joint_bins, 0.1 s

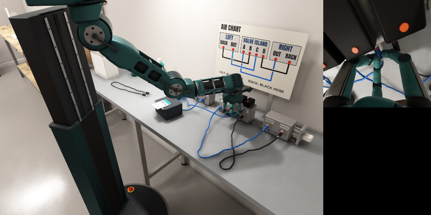R joints -30 41 50 42 -71 106, 526 349 916, 4 10 -99, 10 -99 -10, 5, tips 0 -5 148, 17 10 153, -6 4 149. Torso joints 772. Base. Camera 542 -606 1575, -32 77 -55, 94 34 -7

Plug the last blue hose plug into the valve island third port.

128 128 128 128 128 128 30 128 127 130 130 129 131 126 129 131 128 128 128 128
